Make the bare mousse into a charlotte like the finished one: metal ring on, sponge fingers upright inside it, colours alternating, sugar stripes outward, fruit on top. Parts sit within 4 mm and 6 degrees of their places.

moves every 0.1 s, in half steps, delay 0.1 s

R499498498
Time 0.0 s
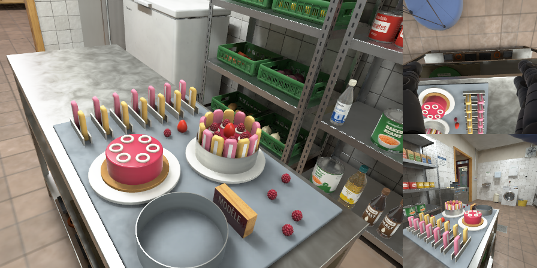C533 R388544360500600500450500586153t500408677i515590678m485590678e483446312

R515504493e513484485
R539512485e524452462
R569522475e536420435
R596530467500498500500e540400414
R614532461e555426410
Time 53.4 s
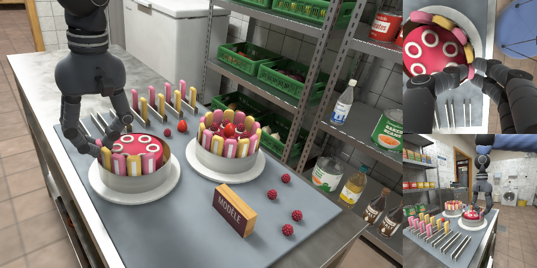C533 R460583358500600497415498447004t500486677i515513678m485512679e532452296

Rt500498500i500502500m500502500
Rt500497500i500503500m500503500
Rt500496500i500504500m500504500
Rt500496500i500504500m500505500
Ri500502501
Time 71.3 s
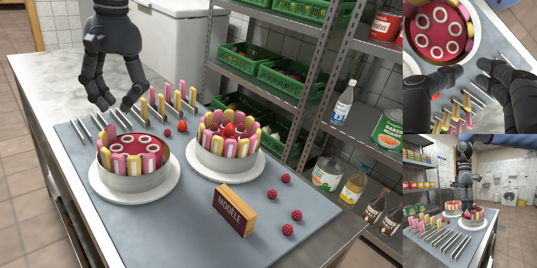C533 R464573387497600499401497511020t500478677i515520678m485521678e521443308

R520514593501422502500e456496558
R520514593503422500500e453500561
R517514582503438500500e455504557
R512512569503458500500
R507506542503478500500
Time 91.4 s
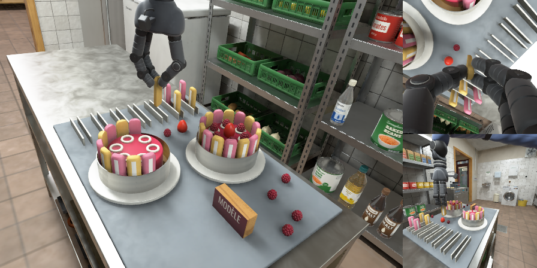C533 R481568405497600502414496550004t500486676i515512678m485512678e522443307

R495480451497588500500e531518464
R494480452497588500500e528514464
R495480451497586500500e526514465
R494482449498588501500e525512463
R492484450498584501500e521506464
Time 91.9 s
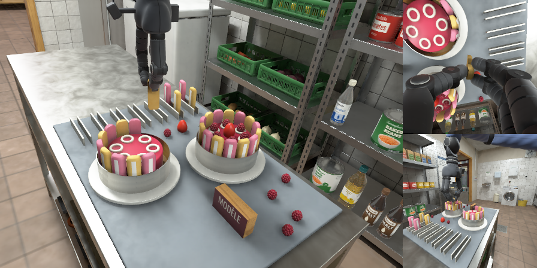C533 R480563391500600503481497598004t500486676i515512678m485512678e530445296

R494492449497566500500e509482468
R493496455497546500500e502474473
R494496472498524501500e504488482
hold
hold
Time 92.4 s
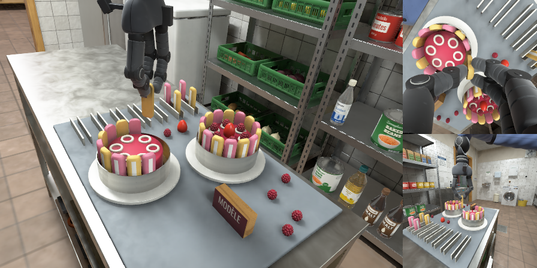C533 R480561380501600503527497596004t500486676i515512678m485512678e531441290

R498500501
R497500500
R498510501500494500500
R498524504498490501500
R497538502498490501500
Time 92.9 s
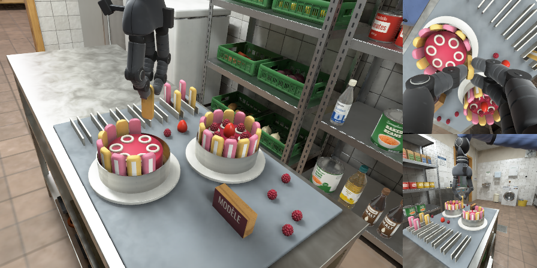C533 R480564380500600502524498597004t500486676i515512678m485512678e531444291

R498546501498492501500
R497552500e508534511
R497556500500498500500e508536511
R497548500e507536510
R498540501e506530508
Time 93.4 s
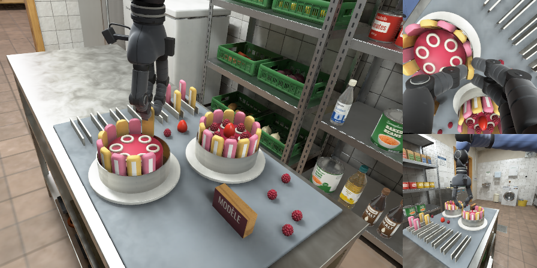C533 R480578380499600501519500598004t500486676i515512678m485512678e533453295

R498526501
R497514500
R497506500
hold
hold
